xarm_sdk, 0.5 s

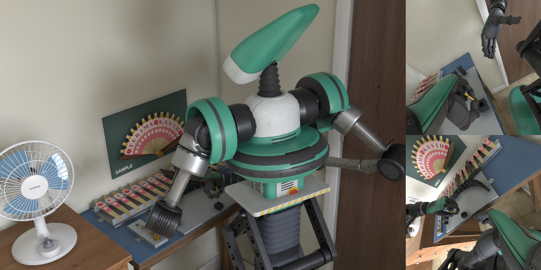R 181 -84 108, -17 96 -23, 85 2 -53, 96, tips 15 -12 123, 21 106 124, 4 106 125, -13 107 122, -28 104 102. L 288 57 52, -12 -13 -99, -33 94 -8, 0, tips 17 -35 106, 20 -51 108, 6 -43 69, -10 -41 62, -22 -40 56. Base. Camera -1054 721 1015, 82 -38 -42, -44 -90 -6
right.set_servo_cartesian([180.5, -84.5, 107.7, -113.9, -55.0, 29.8])
right.set_gripper_position(850)
right.move_thumb(14.9, -12.1, 123.1)
right.move_index(21.1, 105.7, 124.2)
right.move_middle(3.9, 106.4, 125.3)
right.move_ring(-12.5, 106.7, 121.6)
right.move_little(-28.2, 104.4, 102.2)
left.set_servo_cartesian([288.2, 57.5, 51.5, -175.2, -8.7, -161.5])
left.set_gripper_position(0)
left.move_thumb(17.4, -35.1, 106.0)
left.move_index(19.6, -51.2, 107.9)
left.move_middle(6.4, -43.3, 69.2)
left.move_ring(-9.7, -40.9, 61.5)
left.move_little(-21.6, -40.1, 55.8)
base.move(0.0, 0.0, 0.0)

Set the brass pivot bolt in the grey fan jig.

right.set_servo_cartesian([180.5, -84.6, 107.8, -114.0, -54.9, 30.0])
right.move_index(21.1, 105.6, 124.2)
right.move_ring(-12.6, 106.7, 121.6)
left.set_servo_cartesian([287.7, 57.5, 38.6, -175.1, -8.6, -161.5])
left.move_thumb(17.7, -36.2, 105.9)
left.move_index(20.0, -49.1, 106.6)
left.move_middle(6.4, -43.3, 69.9)
left.move_ring(-9.9, -40.2, 62.0)
left.move_little(-21.2, -39.6, 56.2)
